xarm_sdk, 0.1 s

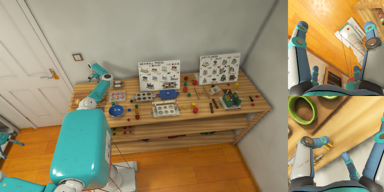R 45 -811 96, -1 1 -100, 5 -100 -1, 39, tips 0 -27 123, 96 0 108, 0 26 123, -96 0 108. L 467 -56 318, 0 0 -100, 0 -100 0, 126, tips 0 73 123, 73 0 123, 0 -73 123, -73 0 123. Base. Camera -349 418 1211, -4 -65 -76, -99 10 -4
right.set_servo_cartesian([44.9, -811.0, 95.6, -179.6, 0.7, 2.8])
right.set_gripper_position(265)
right.move_thumb(0.0, -26.5, 122.9)
right.move_index(96.2, 0.0, 108.3)
right.move_middle(0.0, 26.2, 123.0)
right.move_ring(-96.2, 0.0, 108.5)
left.set_servo_cartesian([467.2, -56.0, 317.9, -180.0, -0.2, -0.2])
left.set_gripper_position(850)
left.move_thumb(0.0, 72.7, 123.1)
left.move_index(72.8, 0.0, 123.1)
left.move_middle(0.0, -72.8, 123.1)
left.move_ring(-72.8, 0.0, 123.1)
base.move(0.0, 0.0, 0.0)

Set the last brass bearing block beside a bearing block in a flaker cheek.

right.set_servo_cartesian([19.7, -838.7, 87.5, -179.6, 0.7, 3.8])
right.set_gripper_position(267)
right.move_thumb(0.0, -27.1, 122.9)
right.move_middle(0.0, 26.5, 123.1)
right.move_ring(-96.3, 0.0, 108.4)
left.set_servo_cartesian([467.4, -55.9, 317.6, -180.0, -0.1, -0.2])
base.move(-0.1, 0.0, 0.0)
